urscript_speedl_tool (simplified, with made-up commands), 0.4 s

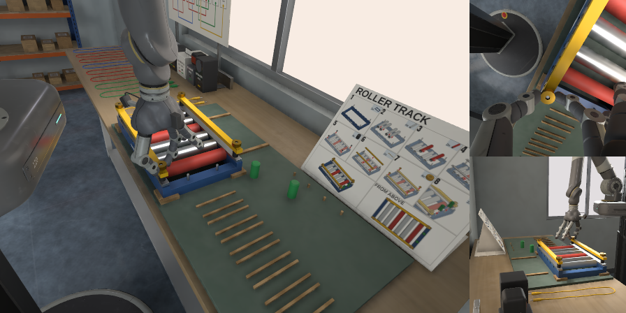R -147 426 548, 0 100 0, 54 0 84, 21, tips 0 -23 175, 30 118 162, 0 21 177, -30 116 165. Base. Camera 1363, 5 58 81, 100 -8 0

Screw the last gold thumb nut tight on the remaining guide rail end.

speedl(in_tool([-0.001, 0.000, 0.000, -0.02, 0.00, 0.92]), a=5)
rq_move(248)
set_thumb([0.000, 0.000, 0.000])
set_index([0.000, -0.025, 0.017])
set_middle([0.000, 0.000, 0.000])
set_ring([0.000, -0.020, 0.013])
set_base([0.000, 0.000, 0.000])
